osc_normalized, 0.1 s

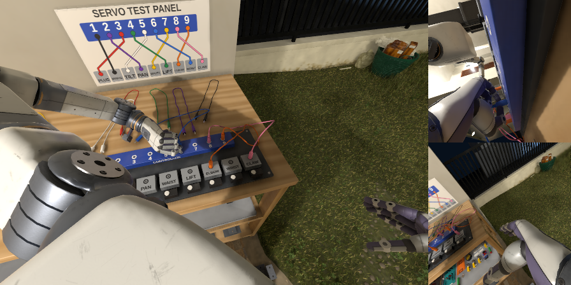R 425 -143 107, -21 82 -53, 98 15 -15, 96, tips 15 -12 123, 21 106 124, 4 106 125, -13 107 122, -28 104 102. L 339 386 48, 73 -55 -42, 58 81 -5, 2, tips 16 -34 106, 18 -58 108, 6 -45 62, -10 -43 56, -22 -42 51. Base. Head 40 50. Camera 109 49 525, 49 41 -77, 64 -77 0

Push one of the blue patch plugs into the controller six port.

[0.000, 0.000, 0.000, 0.000, 0.000, 0.000, -1.00, 0.000, 0.000, 0.000, 0.000, 0.000, 0.000, 0.000, 0.000, 0.000, 0.000, 0.000, 0.000, 0.000, 0.000, 0.000, 0.000, 0.000, 0.000, 0.000, 0.000, 0.000, 0.81, -0.001, 0.020, 0.004, -0.004, -0.019, -0.002, 0.000, 0.002, 0.011, 0.000, 0.007, 0.013, -0.001, 0.003, 0.012, 0.000, 0.000, 0.000, 0.000, 0.000]
